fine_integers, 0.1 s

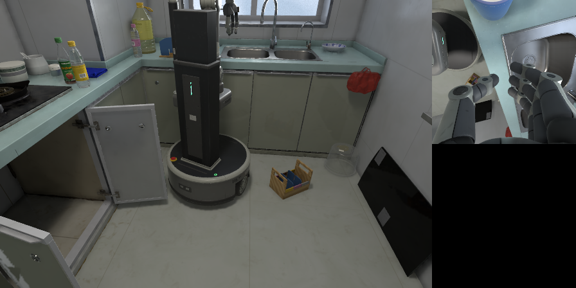R 460 83 993, 12 0 -99, 99 13 12, 20, tips 0 -23 176, 30 20 178, 0 20 178, -30 20 178. Base. Camera -1214 -765 1253, 73 42 -54, 50 -87 0
46025,8348,99274,20167,22901,1199,1978,0,-2267,17575,3034,2046,17787,0,2041,17822,-3034,2047,17833,0,0,0

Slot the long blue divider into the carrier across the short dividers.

44968,14080,100767,19754,23408,1308,1998,0,-2257,17615,3034,1995,17781,0,2050,17817,-3034,2056,17829,0,0,0
